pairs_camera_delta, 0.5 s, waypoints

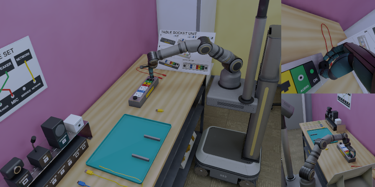R 77 -125 1668, 10 82 56, -4 -56 83, 26, tips 13 21 104, 21 59 105, 5 59 105. Base. Camera 900, -10 -83 -56

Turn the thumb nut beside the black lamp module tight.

position x=+4 y=+3 z=+1 rotation rx=-6.7 ry=-54.4 rz=-36.5 grip=+8 thumb thumb_x=+0 thumb_y=-5 thumb_z=+0 index index_x=+0 index_y=+3 index_z=+0 middle middle_x=+1 middle_y=+2 middle_z=-1 | base forward=+0 left=+0 turn_left=+0.0
